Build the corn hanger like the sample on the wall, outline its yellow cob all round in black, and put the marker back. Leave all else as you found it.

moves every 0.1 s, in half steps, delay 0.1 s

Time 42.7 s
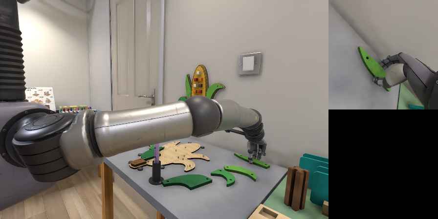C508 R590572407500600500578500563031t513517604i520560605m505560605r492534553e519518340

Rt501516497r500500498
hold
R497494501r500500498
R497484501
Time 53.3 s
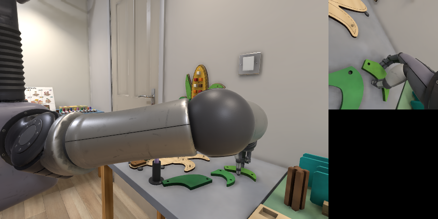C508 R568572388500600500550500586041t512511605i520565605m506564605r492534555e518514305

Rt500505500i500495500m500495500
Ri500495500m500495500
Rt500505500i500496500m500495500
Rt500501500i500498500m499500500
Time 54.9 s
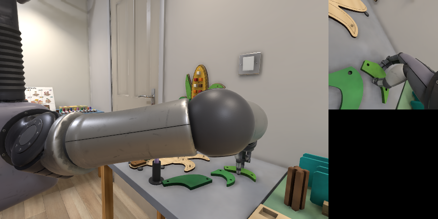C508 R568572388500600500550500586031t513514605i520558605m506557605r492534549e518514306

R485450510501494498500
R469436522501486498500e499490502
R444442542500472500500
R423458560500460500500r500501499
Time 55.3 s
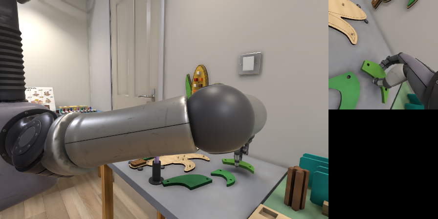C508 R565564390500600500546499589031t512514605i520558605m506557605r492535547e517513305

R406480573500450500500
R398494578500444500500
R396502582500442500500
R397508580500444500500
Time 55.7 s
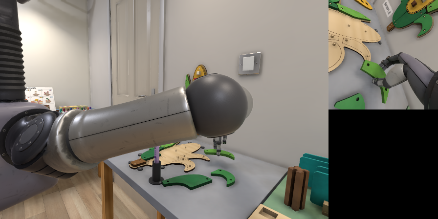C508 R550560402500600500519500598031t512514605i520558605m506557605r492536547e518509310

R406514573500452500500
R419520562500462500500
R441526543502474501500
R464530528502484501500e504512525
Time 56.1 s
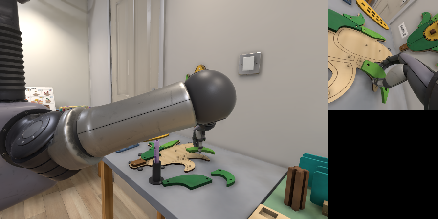C508 R535563415501600500491500600031t512514605i520558605m506557605r492536547e518507321

R481524512e505514512
R493512505e504512505
hold
hold
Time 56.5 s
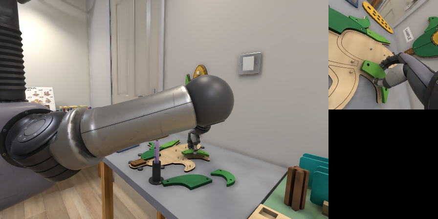C508 R532567417500600500486500599031t512514605i520558605m506557605r492536547e519508324

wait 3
R497500501
R498504503499498497500
R497506505
R498508503
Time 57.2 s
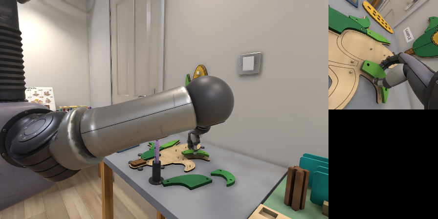C508 R532568417501600500486500599031t512514605i520558605m506557605r492536547e519509324

R497508501
R498510499
R498510499
R497510501
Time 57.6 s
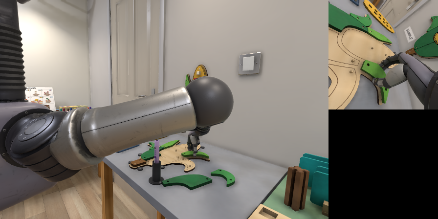C508 R532569418501600500486500599031t512514605i520558605m506557605r492536547e519509325

Rt500517496
hold
R498502499
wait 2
R498500499t500509499i500496499m500496499
Rt500499500i500499500m500499500
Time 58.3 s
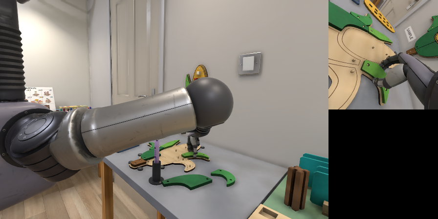C508 R532570418501600500486500599031t512514604i520558605m506558605r492536547e519510325

R497498501t500498500i500501500m500501500
Rt500498500i500503500m500503500
Rt500497500i500504500m500504500
Rt500495500i500510500m500510500r500499502
Rt500497500i500510500r500499504
Rt500501500i500509500m500505500r500499504
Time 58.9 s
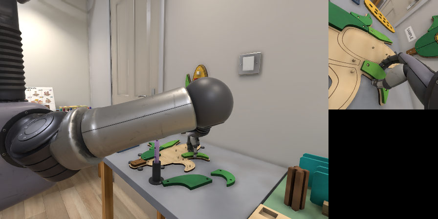C508 R532570418501600500486500599041t512510605i520563605m506563605r492536547e519509325

R500492500i500503500r500499505
R498478499i500499500r500499505
R498462499
R498450499i500498500
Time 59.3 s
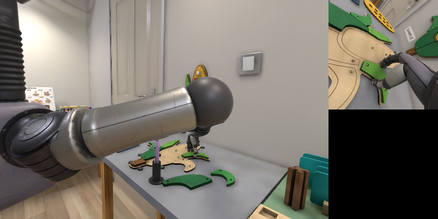C508 R532569418501600500486500599046t512510605i520570605m506568605r492534553e519509325

R497450501r500500501
R497454501
R497468501
hold
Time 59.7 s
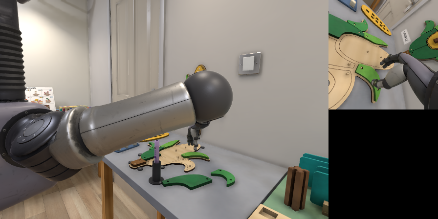C508 R532561418501600500486500599045t512510605i520568605m506568605r492534555e518506324

R498492499
hold
hold
hold
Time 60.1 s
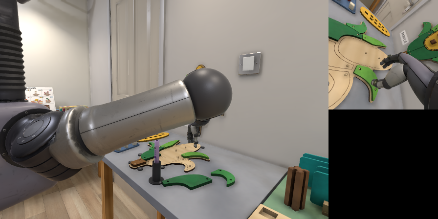C508 R532559418501600500486500599045t512510605i520568605m506568605r492534555e518506324

B500503497
B500513489
R497498501 B501528476
B503542464
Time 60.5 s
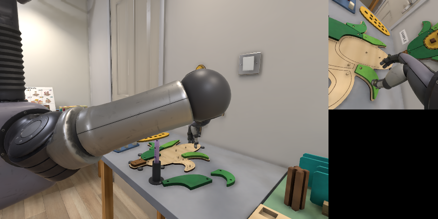C508 R531560416501600500488500599045t512510605i520568605m506568605r492534555e516506324

B504552455
B504558450
B504561447
B504559448
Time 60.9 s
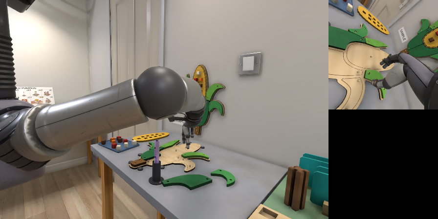C508 R523559413501600500501500600045t512510605i520568605m506568605r492534555e498506323

B504554453
B503545461
B502533471
B501518483
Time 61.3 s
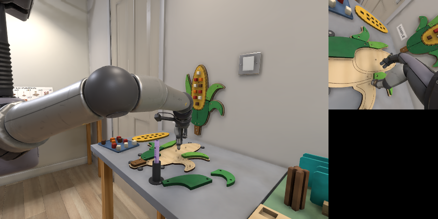C508 R516559411501600500514500599045t512510605i520568605m506568605r492534555e478506324

hold
hold
hold
hold
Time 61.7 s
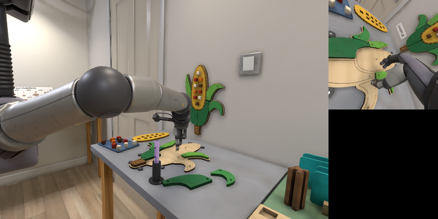C508 R516559410501600500516500599045t512510605i520568605m506568605r492534555e474506325

hold
hold
hold
R514498487500504500500t500499500i500501500m500501500
R531496474500510500500
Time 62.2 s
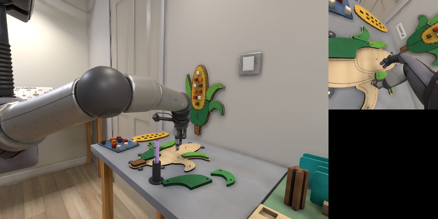C508 R515559410501600500516500599045t512510605i520568605m506568605r492534555e474506325

R555494455500522500500
R572494442500532500500
R587494432500544500500
R596498423500554500500
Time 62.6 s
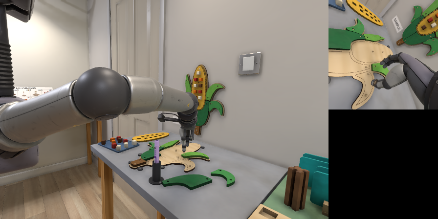C508 R523559404501600500526500596047t512510605i520569605m506569605r492534555e473506323

R603502420500558500500
R603506420500558500500
R594512427500550500500e506514506
R579520437500540500500
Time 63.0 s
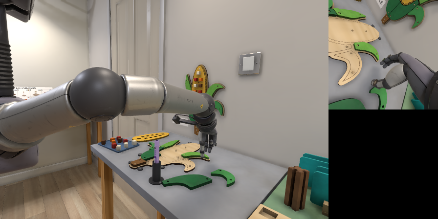C508 R540559390500600500556500583047t512510605i520569605m506569605r492534555e473507322

R556530454498526499500
R534534473499516497500
R513526489
hold
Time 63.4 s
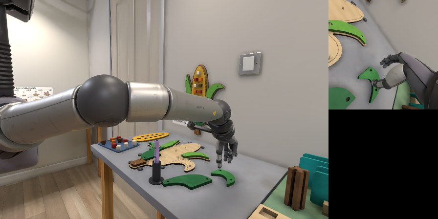C508 R552564381500600500570500571047t512510605i520569605m506569605r492534555e475510324

hold
R497498501500500500500
hold
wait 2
R497512501
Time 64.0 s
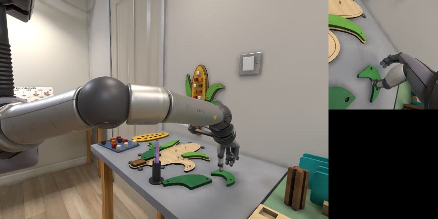C508 R552566381500600500571500570047t512510605i520569605m506569605r492534555e475510324

R497524501
R497532501
R498530499
R498520499
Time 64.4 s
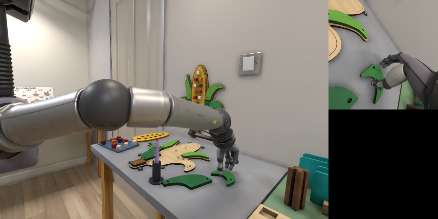C508 R552570381500600500571500570047t512510605i520569605m506569605r492534555e475511324

hold
R497502501
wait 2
Rt500504500i500496500m500496500
Rt500505500i500495500m500495500
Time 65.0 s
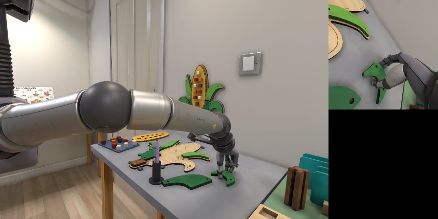C508 R552572380500600500571500570047t512510605i520569605m506569605r492534555e475512324

Rt500505500i500495500m500495500
Rt500505500i500495500m500495500
Ri500495500m500495500
Rt500504500i500495500m500495500
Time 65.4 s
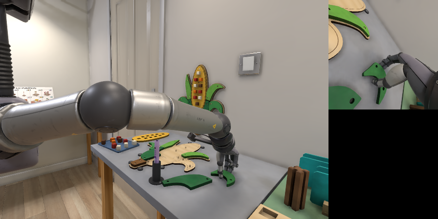C508 R552572380500600500571500570037t512514605i520563605m506563605r492534555e475512324

Rt500505500i500495500m500495500
Rt501500500i500501500m500495500
Rt501505499i500498499m500498499
Rt501512498i499495499m500496498r500500498
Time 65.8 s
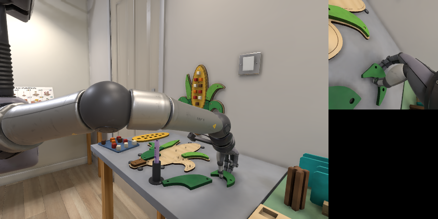C508 R552572380500600500571500570032t512515605i520560606m506559606r492534555e475512324

Rt501518496i499492498m499494497
Rr500500497
Rt501517496i499491498m500493498
Rr500500498
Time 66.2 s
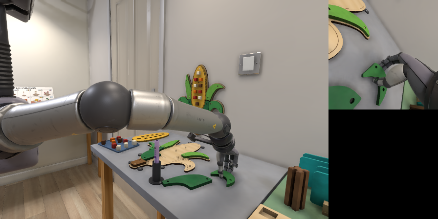C508 R552572380500600500571500570030t513517604i520559605m505558605r492534553e475512324

Rr500500498
Rr500500498
hold
Rr500500498
hold
R499490502
R499476502r500501499
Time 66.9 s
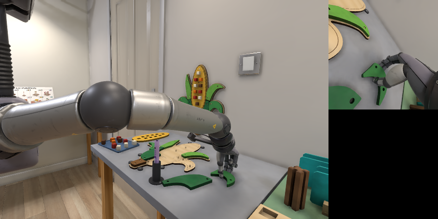C508 R552572380500600500571500570030t513517604i520559605m506559605r492534549e475512324

R493456505
R479438513500498500500
R456438530500496500500t501516496m499492497r500501499
R428454551500492500500
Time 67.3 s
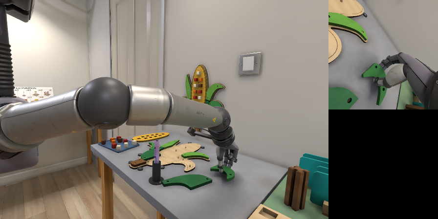C508 R551566381500600500571500570030t513517604i520559605m506559605r492535548e475510323

R405476566500490500500e482468483
R394492573500488500500e484472488
R395506572500488500500
R403516567500490500500
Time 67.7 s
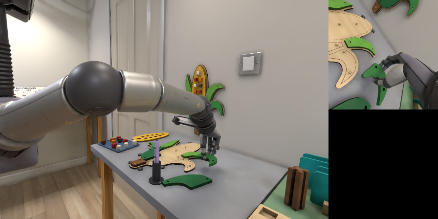C508 R538561391500600500567500574030t512517604i520559605m505558605r492536547e471504321

R424524553500492500500
R448530535
R473528519
R489518507
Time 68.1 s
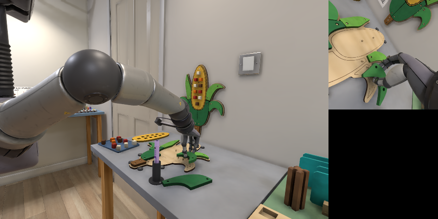C508 R524564401501600500564500577030t512517604i520559605m505558605r492536547e470499323

R496508502
hold
hold
hold
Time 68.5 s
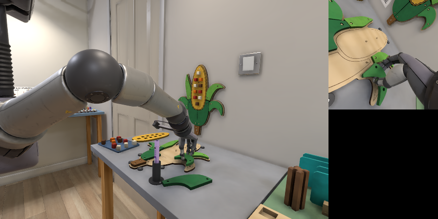C508 R523567402500600500563500577030t512517604i520559605m505558605r492536547e470499324

hold
R497498501
hold
Rt500516496m500493498
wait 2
R499500502501500503500
R501504503501502503500
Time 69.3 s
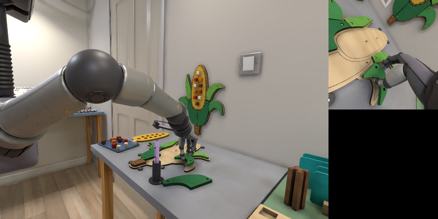C508 R523567402500600500563500577030t511517604i520559605m505559605r492536547e470499324

R502508504501502503500
R502510504501502503500
R501510503
R499510502
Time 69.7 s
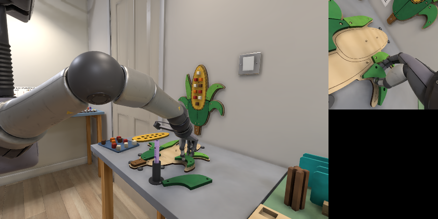C508 R523568402499600500564501577030t511517604i520559605m505559605r492536547e471500325

R497510501
R498512499
R498510499
Rt503516497m500492498
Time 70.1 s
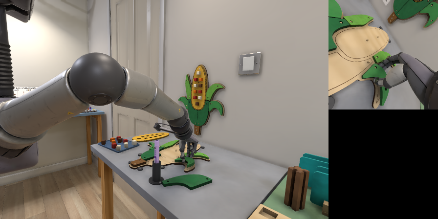C508 R523570403498600501564501577029t511517604i520559605m505559605r492536547e471500325

hold
hold
hold
R498500499
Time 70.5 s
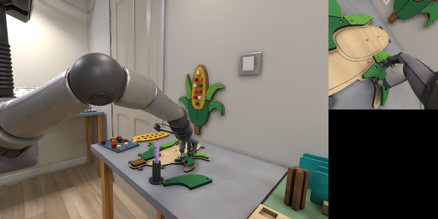C508 R523570402498600501564501577029t511517604i520559605m506559605r492536547e471500325

R498494499
R498490499
R498486499
hold
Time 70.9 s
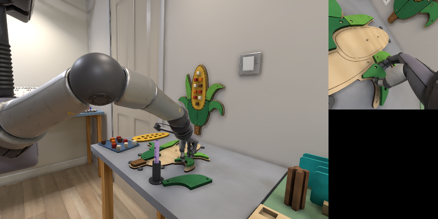C508 R523569402498600500564501577030t512517604i520559605m506559605r492536547e471500325

hold
hold
hold
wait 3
R499498502502502497500
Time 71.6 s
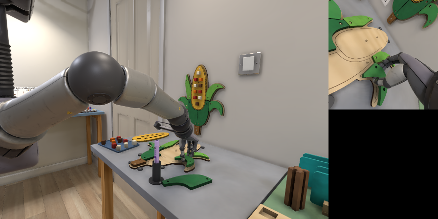C508 R523568402498600501564501577030t512517604i520559605m506558605r492536547e471500325

R499498502504504493500e498496496
R497498501505504491500
R497502501
R497508501
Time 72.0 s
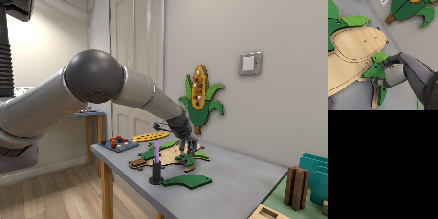C508 R523568402502600503566497575030t512517604i520559605m506558605r492536547e470499324

R499510502
R499510502
R499510502
R497506501
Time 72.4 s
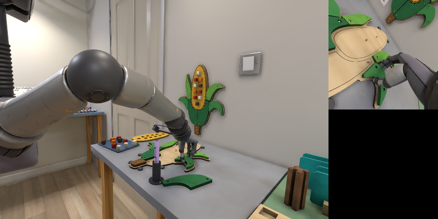C508 R523570402502600503566496575030t512517604i520559605m506558605r492536547e471499324

R497504501
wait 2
R500500500t501508499i500496499m500496499
R500498500t501500500i500499500m500499500
Rt500498500i500501500m500501500
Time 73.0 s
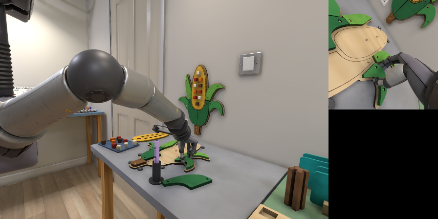C508 R523570402502600503566496575030t512517604i520559605m506558606r492536547e471499325

R497496501t500498500i500503500m500503500
Rt500497500i500504500m500504500
Rt500495500i500507500m500508500r500499502
Rt500497500r500499504
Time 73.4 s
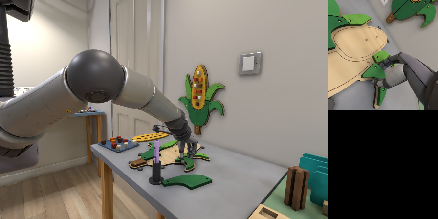C508 R523570402502600503566496575036t512513605i520562605m506561606r492536547e470499325

Rr500499505
Rr500499505
R497488501t500494500i500507500m499507500r500499504
R498470499500498500500t500485500i500516500m499515500
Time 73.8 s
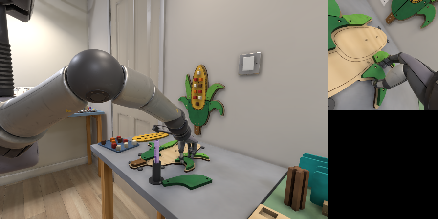C508 R523570402502600503566496575045t512510604i520567605m506568606r492534553e470499325

R498454487498486499500t500485500i500515500m500515500
R496444466498466499500m500510499r500500501
R493450443497446501500
R492466429499430502500
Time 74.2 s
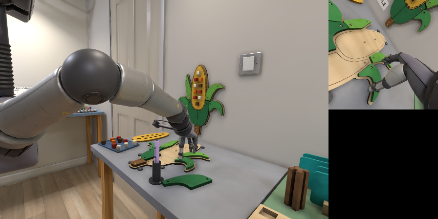C508 R523564400502600502560497580076t512495605i520583605m505583606r492533555e470500320

R490482423499422502500
R490494423497420501500
R490498423498420499500
R491500422498420499500
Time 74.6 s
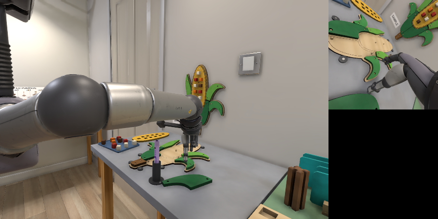C508 R522560388500600502522498598078t512494605i520584605m505585605r492534555e469512310

R490506421498422499500
R490512423497428498500
R492522436498442499500
R494530458498460499500
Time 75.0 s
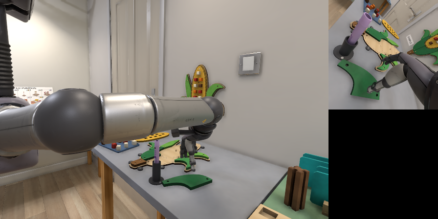C508 R520561374500600501477499597078t512494605i520584605m505585605r492534555e469516308

R497530477497478501500
hold
hold
R497500501
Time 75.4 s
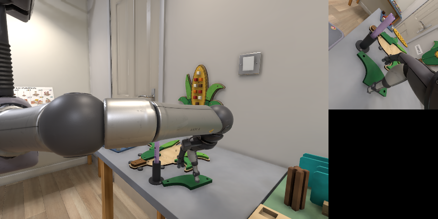C508 R520565368500600500460500591078t512494605i520584605m505585605r492534555e470517309

hold
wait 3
R498512499
R498524499
R498534499
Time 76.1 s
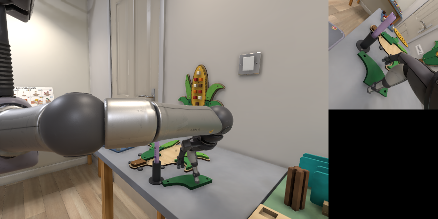C508 R520566368500600500460500591078t512494605i520584605m505585605r492534555e470517309

R498532499
R498522499
R498510499501500498500
hold
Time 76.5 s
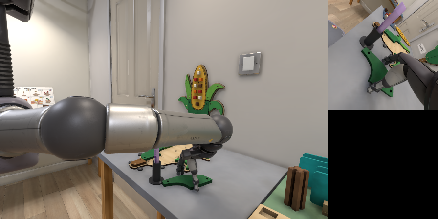C508 R520571368500600500460500592078t512494605i520584605m505585605r492534555e470518309

hold
R499498502
hold
Rt500505500i500495500m500494500
hold
